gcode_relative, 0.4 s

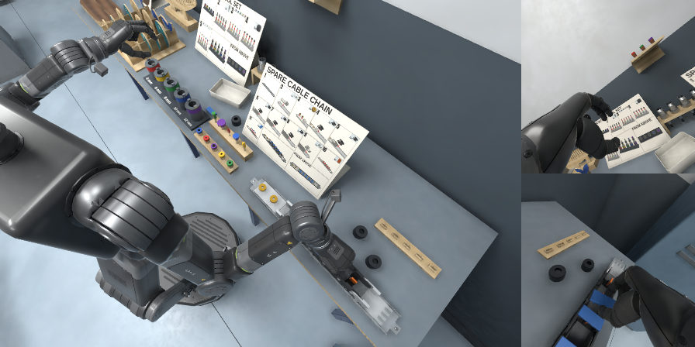R 200 -594 96, 12 -3 -99, -20 -98 0, 8, tips 15 30 124, 16 61 125, 7 45 63, -10 42 56, -22 42 51. L 468 199 337, 68 -19 -71, -68 19 -71, 41, tips 15 -19 124, 24 -75 125, 6 -74 125, -10 -40 66, -22 -39 59. Base. Camera 6 -483 817, 39 25 -88, 48 -88 -3

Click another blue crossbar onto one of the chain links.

T1 G91 G1 X-11.3 Y-22.7 Z-25.0 A0.3 B0.1 C-7.0 S0.0
T2 G91 G1 X0.0 Y-0.5 Z0.1 A0.0 B0.0 C0.0 S41.0
